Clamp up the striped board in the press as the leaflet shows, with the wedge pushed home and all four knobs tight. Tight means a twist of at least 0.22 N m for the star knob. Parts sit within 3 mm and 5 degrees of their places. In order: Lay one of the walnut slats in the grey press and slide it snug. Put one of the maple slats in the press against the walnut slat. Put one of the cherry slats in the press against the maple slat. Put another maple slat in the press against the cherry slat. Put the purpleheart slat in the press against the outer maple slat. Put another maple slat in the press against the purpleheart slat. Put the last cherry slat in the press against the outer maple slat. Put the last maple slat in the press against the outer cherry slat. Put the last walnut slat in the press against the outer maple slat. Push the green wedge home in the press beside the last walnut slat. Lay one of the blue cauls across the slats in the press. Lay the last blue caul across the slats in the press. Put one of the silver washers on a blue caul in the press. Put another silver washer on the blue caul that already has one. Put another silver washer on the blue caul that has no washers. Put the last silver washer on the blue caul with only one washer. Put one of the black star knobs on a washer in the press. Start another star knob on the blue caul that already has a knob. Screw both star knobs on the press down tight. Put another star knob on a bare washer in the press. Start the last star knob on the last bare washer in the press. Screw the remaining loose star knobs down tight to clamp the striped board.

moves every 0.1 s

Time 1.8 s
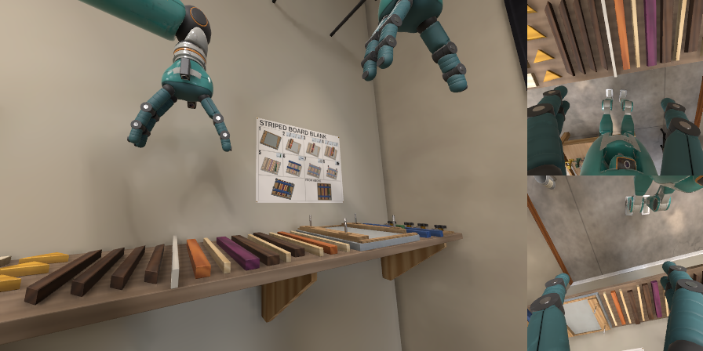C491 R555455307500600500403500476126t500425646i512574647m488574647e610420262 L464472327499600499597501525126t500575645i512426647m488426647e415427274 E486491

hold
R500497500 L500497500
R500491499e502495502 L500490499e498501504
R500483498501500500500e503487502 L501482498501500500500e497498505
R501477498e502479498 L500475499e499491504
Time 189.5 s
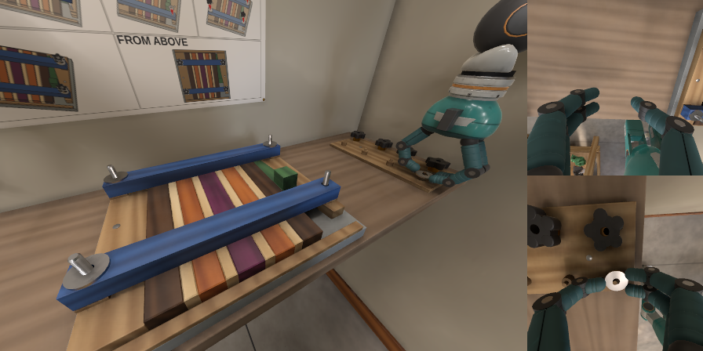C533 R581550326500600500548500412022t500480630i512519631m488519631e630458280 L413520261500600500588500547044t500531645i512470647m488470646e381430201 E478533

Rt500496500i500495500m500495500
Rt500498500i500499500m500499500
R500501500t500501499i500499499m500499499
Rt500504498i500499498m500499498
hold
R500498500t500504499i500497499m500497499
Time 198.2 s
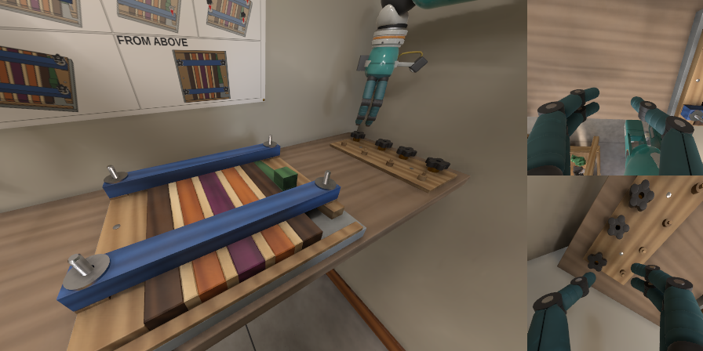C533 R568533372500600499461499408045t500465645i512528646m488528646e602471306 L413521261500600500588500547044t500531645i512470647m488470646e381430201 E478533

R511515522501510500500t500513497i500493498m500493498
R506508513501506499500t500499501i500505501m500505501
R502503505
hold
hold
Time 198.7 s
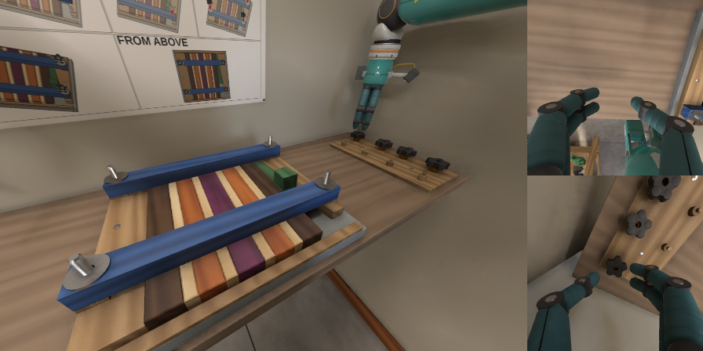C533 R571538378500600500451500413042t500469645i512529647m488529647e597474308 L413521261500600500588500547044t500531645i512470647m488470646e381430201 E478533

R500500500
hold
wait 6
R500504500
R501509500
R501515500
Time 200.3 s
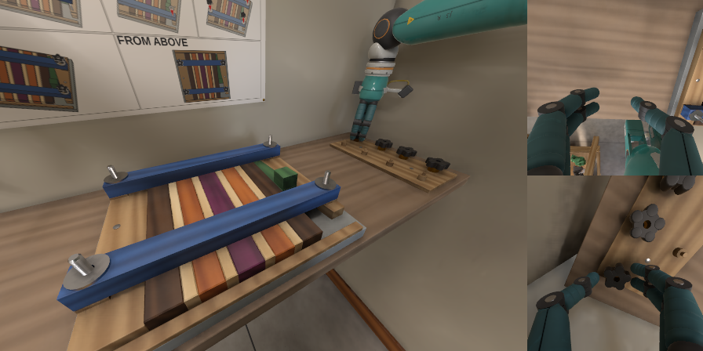C533 R571546378500600500452500412043t500469645i512529647m488530647e596478308 L413521261500600500588500547044t500531645i512470647m488470646e381430201 E478533

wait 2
Rt500508500i500491500m500491500
Rt500503499i500497499m500497499
Rt500514496i500489497m500489497
Rt500505500i500495500m500495500
Rt500502501i500497501m500497501
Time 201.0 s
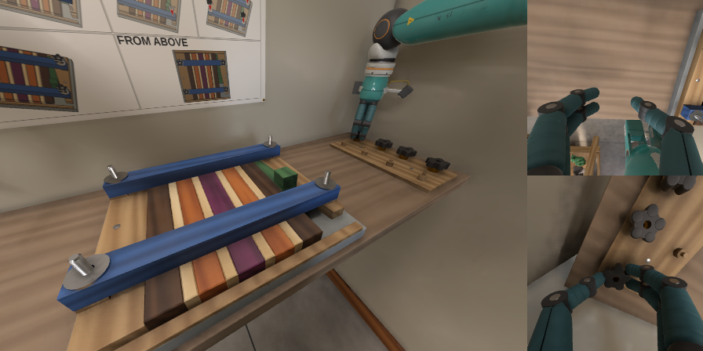C533 R571546378500600500452500412025t500479644i512521645m488521645e596478308 L413521261500600500588500547044t500531645i512470647m488470646e381430201 E478533

Rt500503500i500498500m500497500
Rt500517493i500488495m500487495
Rt500528486i500479491m500479491
R500496500500500501500t500525487
R499487500t500525488i500479492m500479492
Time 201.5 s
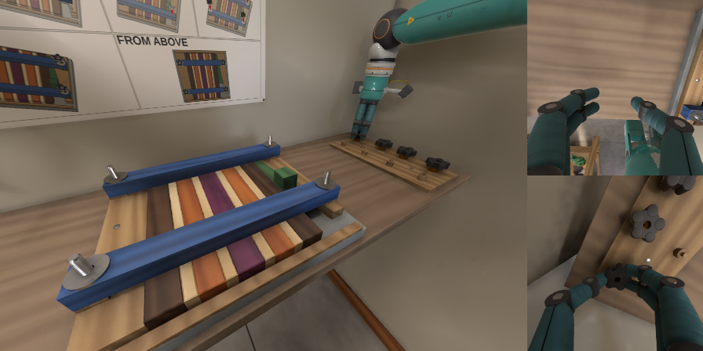C533 R571546378500600500452500412019t500482643i512519645m488519645e596477308 L413521261500600500588500547044t500531645i512470647m488470646e381430201 E478533

R494477497500499500500t500523490i500480493
R485468491499498500500m500480493
R477464486499496500500t500522490
R469465482500495500500t500522490i500482493m500482493
R464470479500495500500t500520491i500483494m500483494
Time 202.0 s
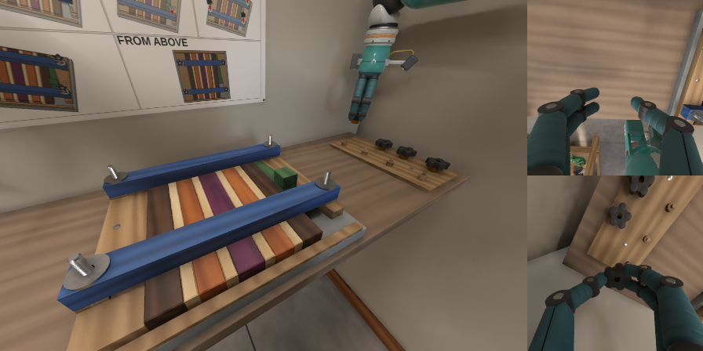C533 R562530372500600500456500410019t500482644i512519645m488518646e599470308 L413521261500600500588500547044t500531645i512470647m488470646e381430201 E478533

R459475477499494500500t500519492i500484494m500484494
R457483476499494500500t500518492
R454491475500494500500t500518493i500485495m500485495
R454497474499494500500t500517493
R454499474499494501500i500486495m500486495
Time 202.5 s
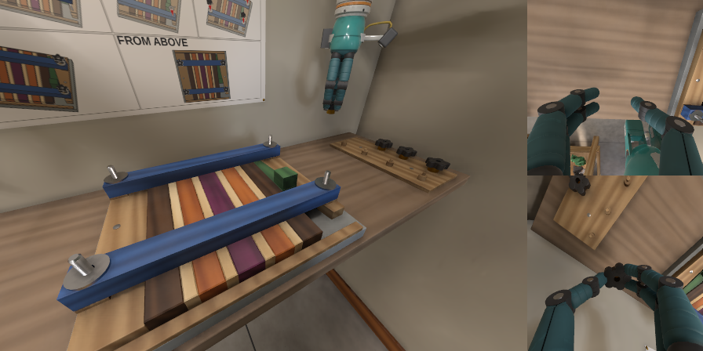C533 R541522361500600500465500406020t500482644i512519645m488519646e594468310 L413521261500600500588500547044t500531645i512470647m488470646e381430201 E478533

R453500474500494501500t500517493
R454501474500495500500t500516493i500487495m500487495
R454501474499495500500t500516494i500487496
R454500475499494500500t500515494
R454501475500494500500
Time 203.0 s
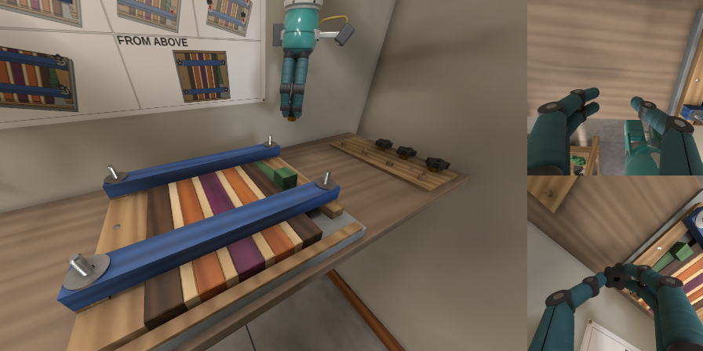C533 R513522345500600499476499403020t500481644i512519646m488518646e581470314 L413521261500600500588500547044t500531645i512470647m488470646e381430201 E478533

R454501474500494500500
R453501474500494501500t500515494i500488496m500488496
R454500475500495501500
R454500475500495500500t500514495i500489496m500489496
R454500474500494500500
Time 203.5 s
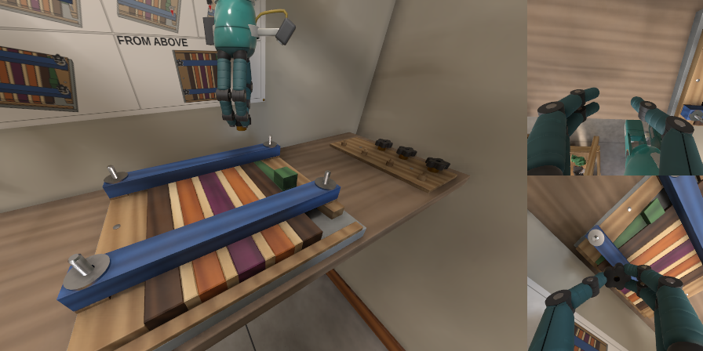C533 R488522331500600499487499401020t500481644i512519646m488518646e561472316 L413521261500600500588500547044t500531645i512470647m488470646e381430201 E478533

R453500474500494500500
R453501474500495500500
R454501474500495501500
R454500474500494501500
R454500475500494500500t500513495i500490497m500490497
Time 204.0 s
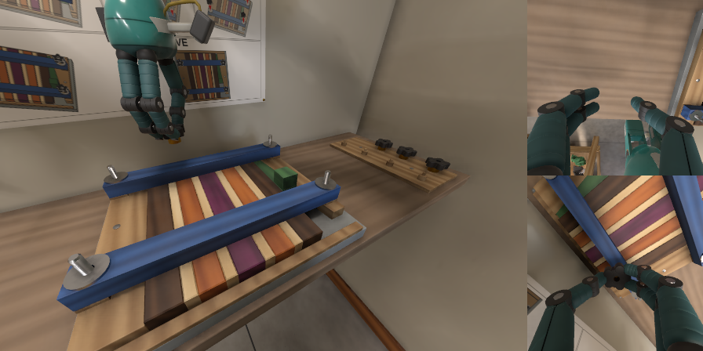C533 R463522317500600499497499400020t500481644i512519646m488518646e537471311 L413521261500600500588500547044t500531645i512470647m488470646e381430201 E478533

R455500475500494500500
R462501479500495501500
R473500485500497501500
R485500492
R494500496
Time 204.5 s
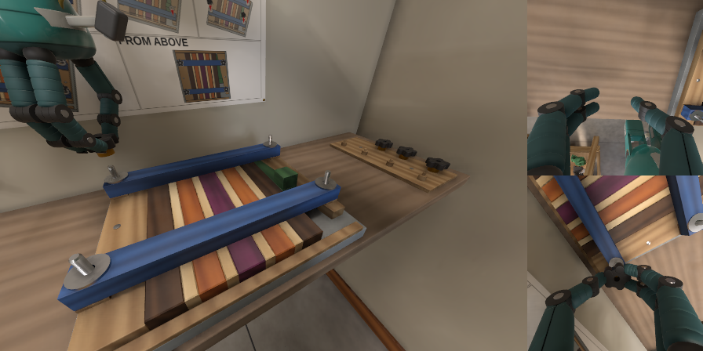C533 R446523307500600499505499400020t500481644i512519646m488519646e520470304 L413521261500600500588500547044t500531645i512470647m488470646e381430201 E478533

hold
hold
Rt500512496m500491497
hold
hold
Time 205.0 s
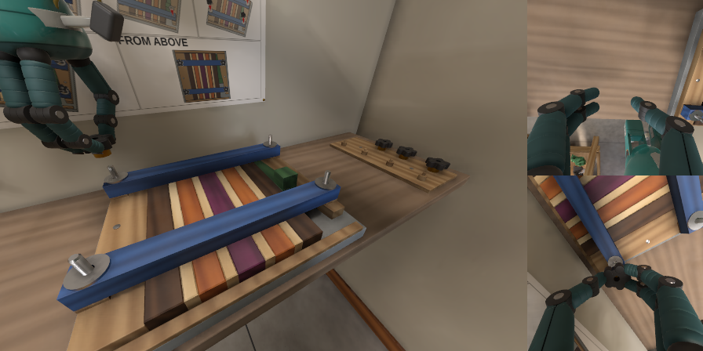C533 R446523307499600499505499400021t500481644i512519646m488519646e520470303 L413521261500600500588500547044t500531645i512470647m488470646e381430201 E478533

R500505501
R499509501500499499500t500511496i500491497
R499511501
R500510500m500492497
R500509500
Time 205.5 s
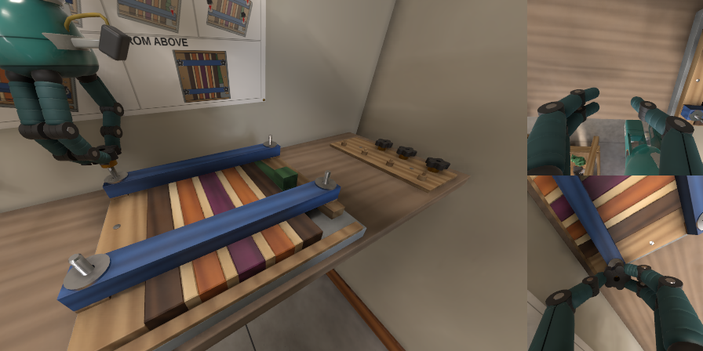C533 R445527307500600499505499400021t500481645i512519646m488519646e520472303 L413521261500600500588500547044t500531645i512470647m488470646e381430201 E478533

R500506500
R500503500
hold
hold
R500503500
R500505500t500509497i500493498m500493498
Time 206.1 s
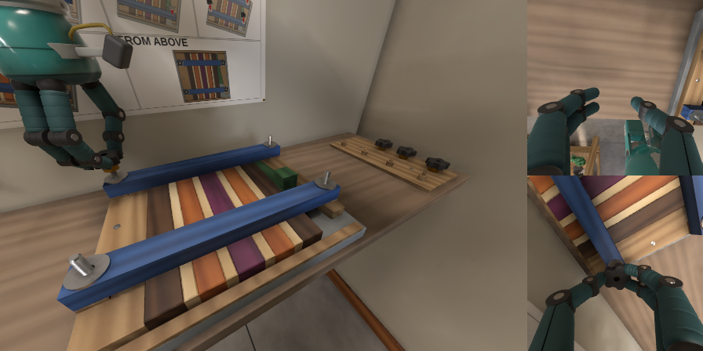C533 R445529307500600499505499400021t500481645i512519646m488519646e520473303 L413521261500600500588500547044t500531645i512470647m488470646e381430201 E478533

R500507500
R500506501500502500500t500508497m500494498
R500504500500512500500i500494498
R500502500500524500500t500507497m500494498
R500502501500537499500
